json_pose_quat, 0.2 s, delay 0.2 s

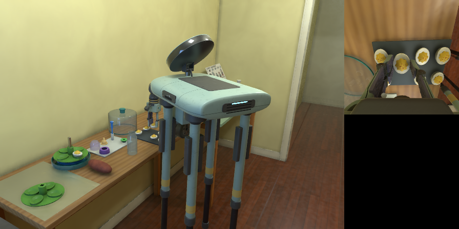R 560 -4 72, 0 0 -100, -89 -45 0, 40. Base. Camera -1044 748 755, 83 -46 -33, -48 -88 3
{"arm": {"position": [0.560, -0.004, 0.072], "rotation": [0.001, -0.851, 0.525, 0.000], "gripper": 0.040}, "base": [0.000, 0.000, 0.000]}

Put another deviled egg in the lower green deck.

{"arm": {"position": [0.546, 0.053, 0.148], "rotation": [0.000, -0.854, 0.519, 0.002], "gripper": 0.039}}
